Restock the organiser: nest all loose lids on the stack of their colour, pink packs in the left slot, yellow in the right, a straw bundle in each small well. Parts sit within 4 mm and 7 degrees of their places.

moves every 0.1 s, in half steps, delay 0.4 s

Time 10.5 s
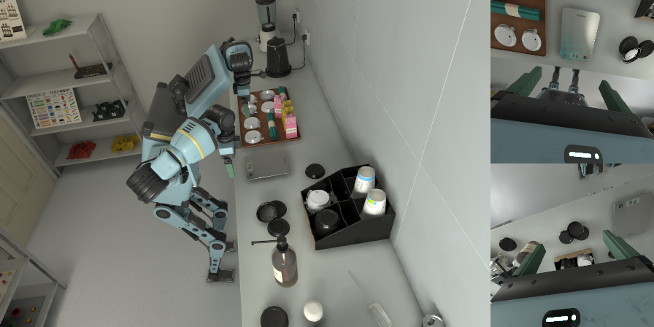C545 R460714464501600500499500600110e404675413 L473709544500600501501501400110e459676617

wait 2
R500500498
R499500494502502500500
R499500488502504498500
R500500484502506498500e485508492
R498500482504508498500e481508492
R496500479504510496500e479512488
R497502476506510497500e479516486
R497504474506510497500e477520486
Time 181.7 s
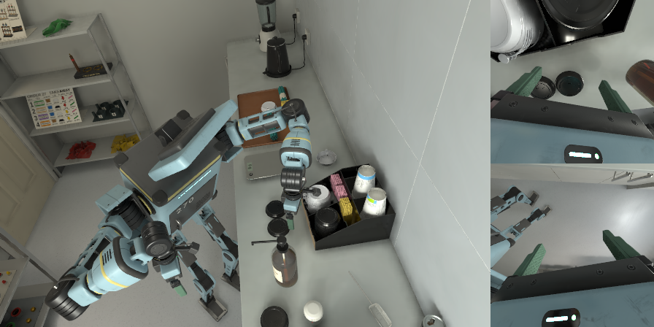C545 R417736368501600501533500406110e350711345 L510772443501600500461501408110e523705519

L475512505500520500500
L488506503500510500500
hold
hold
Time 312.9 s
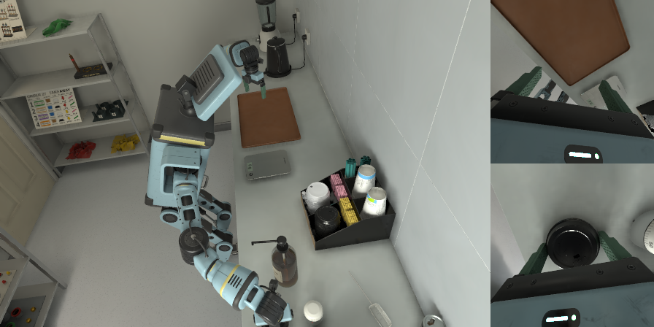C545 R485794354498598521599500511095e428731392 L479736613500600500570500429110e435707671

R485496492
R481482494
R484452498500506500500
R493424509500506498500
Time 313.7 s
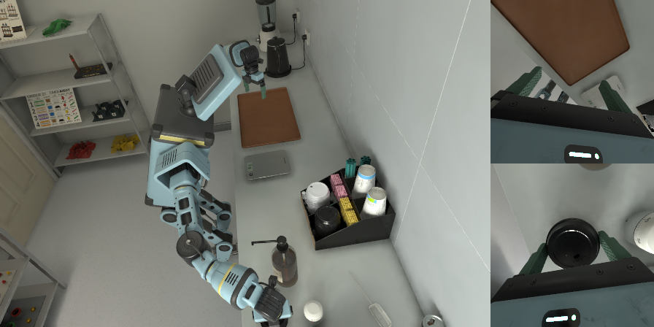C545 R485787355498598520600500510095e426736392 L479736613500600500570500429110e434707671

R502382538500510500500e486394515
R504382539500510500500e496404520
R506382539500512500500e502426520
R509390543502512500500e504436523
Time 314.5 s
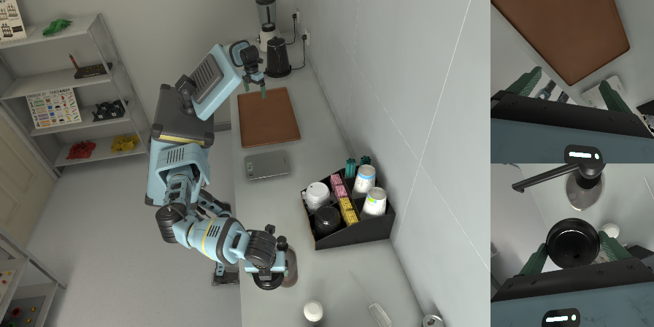C545 R486737370501598519600500495095e419701395 L479736613500600500570500429110e434707671

R556486598500528500500
R566502598500526500500
R573516592500524498500
R578530585502524498500
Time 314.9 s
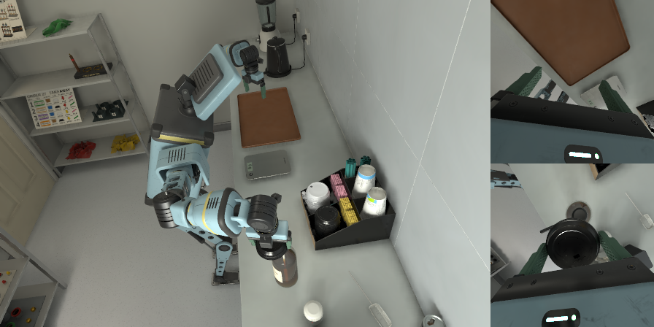C545 R492722386504598519598500480095e420690400 L479736613500600500570500429110e434706671

R578544579502522498500e556492524
R577558572502520498500
R577566567502518498500
R578570565500516498500
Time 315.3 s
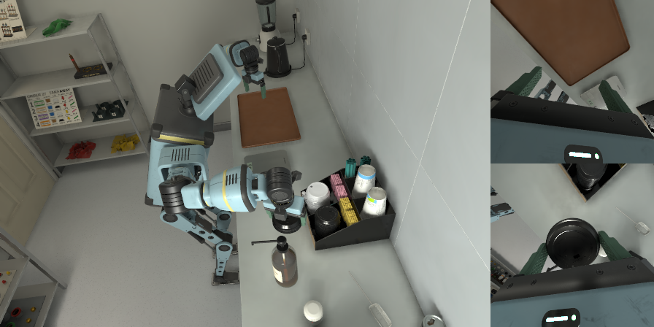C545 R507723407507598517592500462095e426682405 L479736613500600500570500429110e434706671

R580572565500516498500
R576566558500516498500
R569558550500514498500
R554544538500512498500e552526524
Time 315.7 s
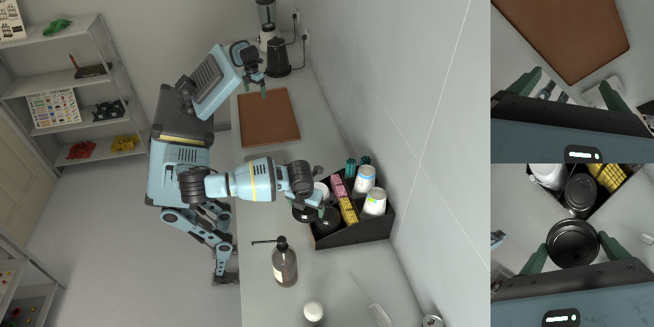C545 R524735423510598517586501449095e439681411 L479736613500600500570500429110e434707671

R537530526500508498500e533526510
R521516512e517514506
R510506503500502498500
hold
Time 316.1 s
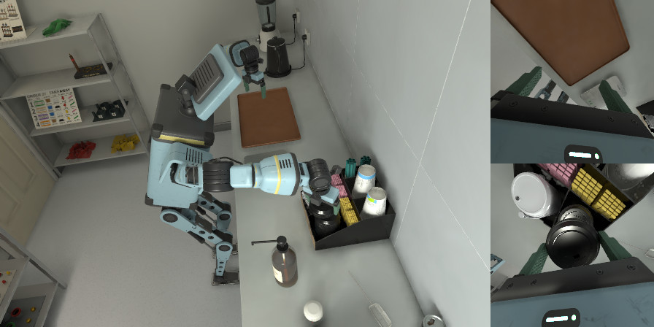C545 R539749436511598516580501440095e455682421 L479736613500600500570500429110e434707671

R500500498500500498500
hold
hold
hold
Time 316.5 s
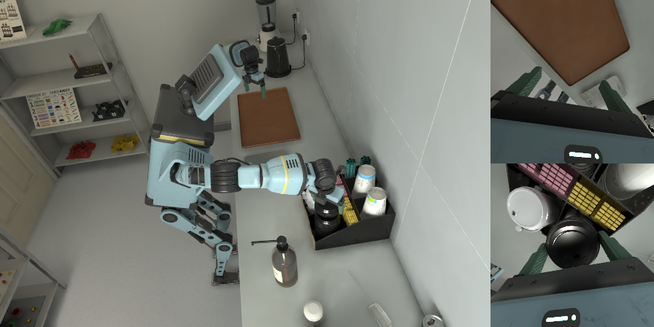C545 R543752438513598516578500437095e460686423 L479736613500600500570500429110e434707671

hold
R500498498
hold
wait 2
R500506500
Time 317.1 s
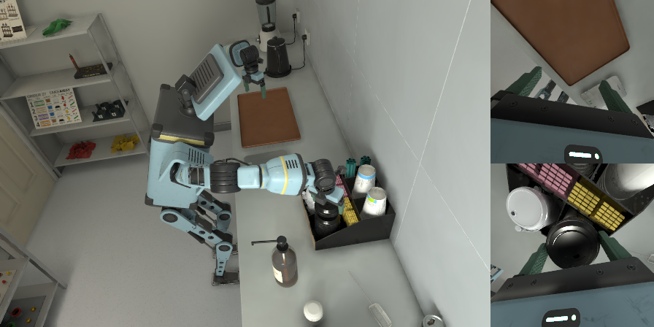C545 R543752438513598516578500437095e460686422 L479736613500600500570500429110e434707671

R500512500
R500522502
R500528502
R502530502500500502500
R502528502
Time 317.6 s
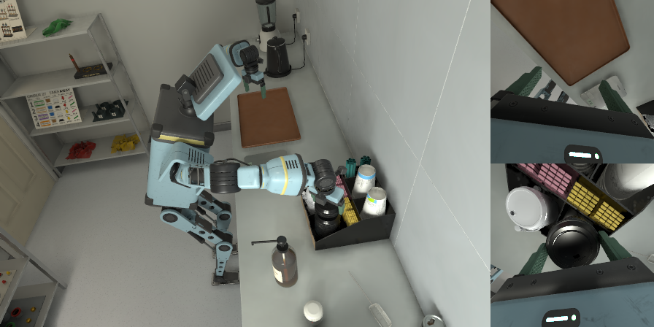C545 R543752438513598516578500437095e460686422 L479736613500600500570500429110e434707671

R502524502
R498520500
R498516500
R500512500
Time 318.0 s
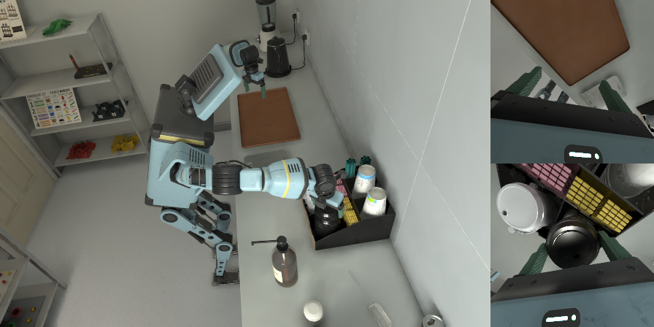C545 R543758438512598516578500437095e461688422 L479736613500600500570500429110e434707671

R500508500
R500506500502500500507
hold
R500500500500500500500
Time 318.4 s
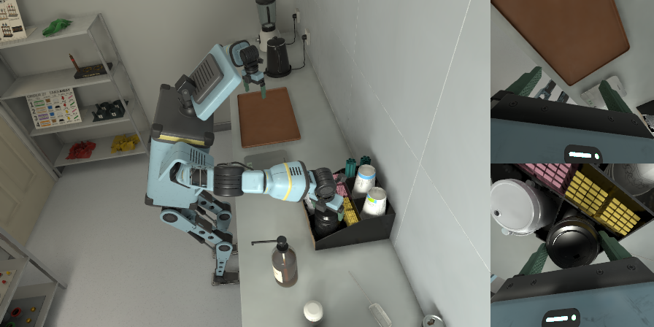C545 R543763438512598516578500437095e462689422 L479736613500600500570500429110e434707671

hold
hold
hold
R500492500
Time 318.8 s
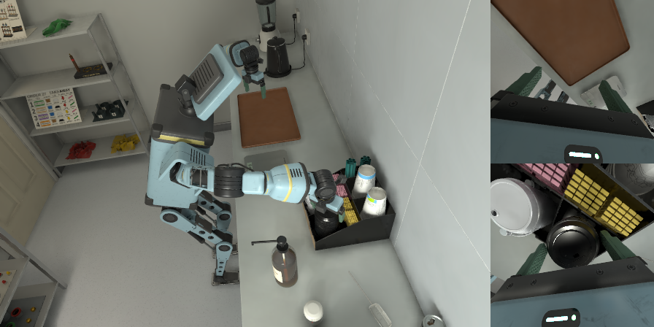C545 R543764438512598517578501437102e462690421 L479736613500600500570500429110e434707671

R500482500
R493468505498498500500
R481456512
R459450526496496502500
R439452540494492503504e457462491
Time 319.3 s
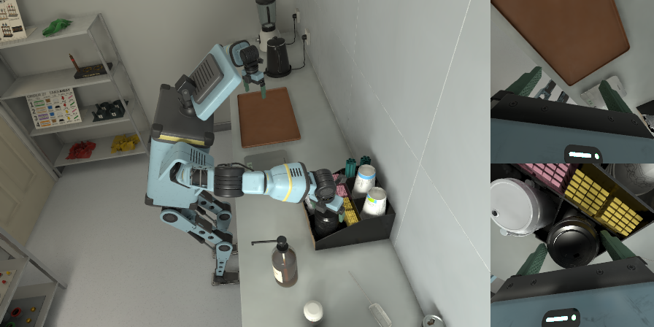C545 R543763438512598517578501437102e462690422 L479736613500600500570500429110e434707671

R422456552491490505500e449460491
R407462561489488505503e448472482
R402464566489486507500e449474487
R401464566491486507500
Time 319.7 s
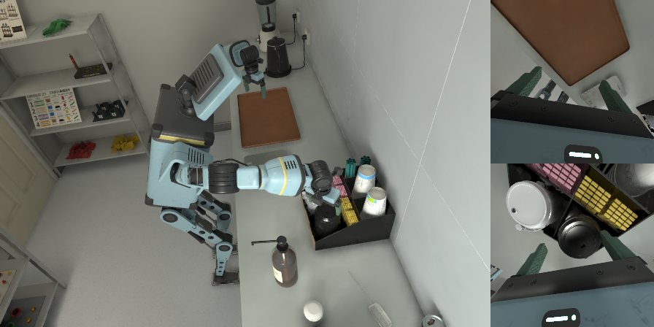C545 R539754441512598515579500439102e458684421 L479736613500600500570500429110e434707671

R401466566491486507500e460470502
R401468564491488507500e468482497
R410472557491490507500e474484499
R423476548493490507500
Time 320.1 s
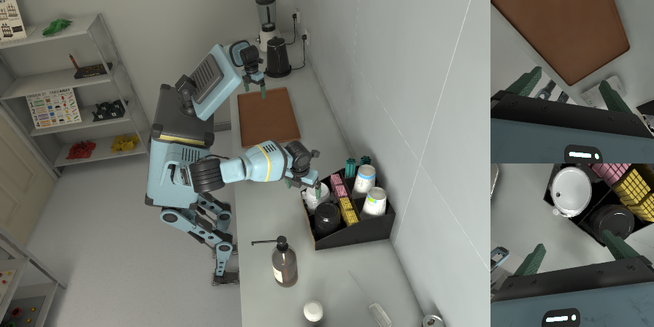C545 R520746454508599509584498446109e447677419 L479736613500600500570500429110e434707671

R444484534
R466490520500496504500e494498499
R483494510e502506496
hold
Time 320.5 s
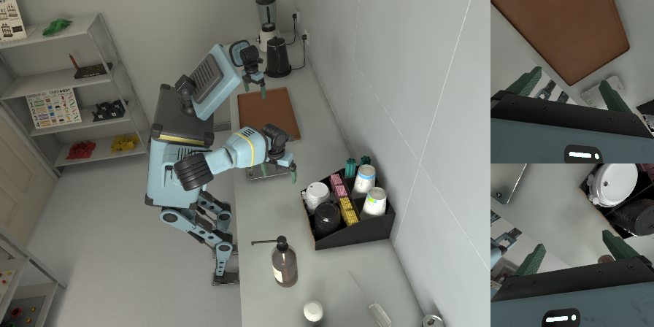C545 R499739468503600502589498454109e438672418 L479736613500600500570500429110e434706671

hold
R502500500500500500500
hold
hold
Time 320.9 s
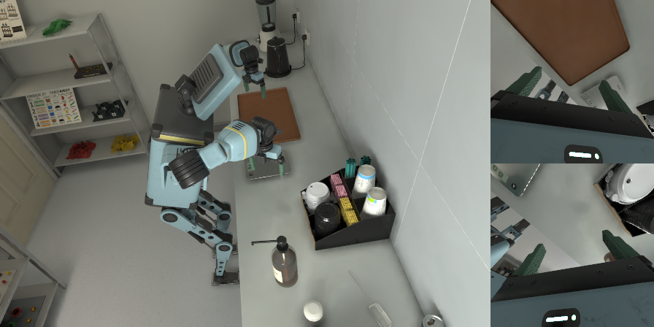C545 R490736473500600500590500457109e436670419 L479736613500600500570500429110e434706671

hold
hold
hold
hold
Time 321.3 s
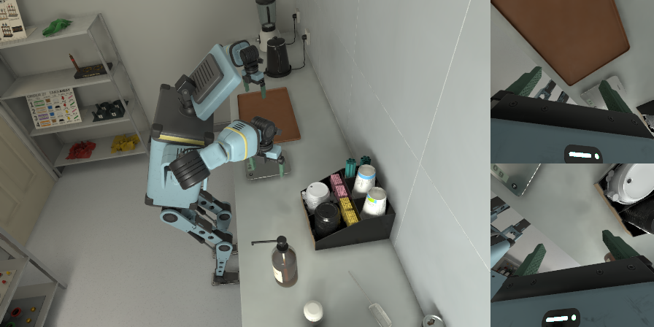C545 R490736473500600500590500457109e436671419 L479736613500600500570500429110e434707671

hold
hold
hold
hold
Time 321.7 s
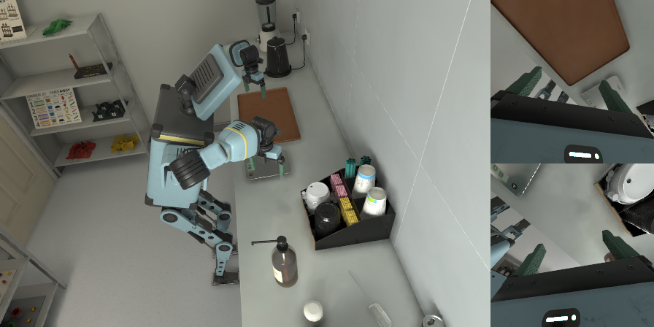C545 R491736473500600500590500457109e436671419 L479736613500600500570500429110e434706671

done
